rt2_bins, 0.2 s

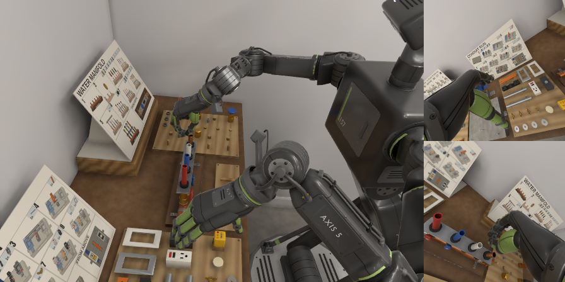R 562 -116 1031, 3 -6 -100, 99 -14 4, 2, tips 15 38 124, 24 53 125, 7 56 126, -10 41 59, -21 41 53. L 519 299 1113, 0 0 -100, -100 0 0, 96, tips 15 12 123, 21 -106 124, 4 -106 125, -13 -107 122, -28 -104 102. Base. Camera 584 650 1635, -11 -76 -64, -99 8 8

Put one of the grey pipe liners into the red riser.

0 128 165 138 126 127 128 255 128 128 128 128 128 128 128 128 128 128 128 128 128 128 128 128 128 128 128 128 128 0 128 128 128 128 128 128 128 128 128 128 128 128 128 128 128 128 128 128
